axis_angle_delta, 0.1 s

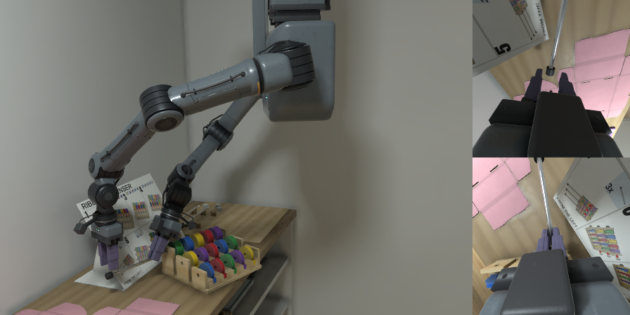R 450 36 86, 38 36 -85, 69 -72 0, 9. L 562 144 116, 0 0 -100, -69 72 0, 36. Base. Camera 205 1434 677, -2 -98 -20, -100 2 -3

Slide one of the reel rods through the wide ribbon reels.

right position: -1.3 -1.2 -0.2; rotation: 0.85 -0.52 0.07 0.1; gripper: 0.0
left position: -0.6 -0.5 -1.0
base: 0.0 0.0 0.0
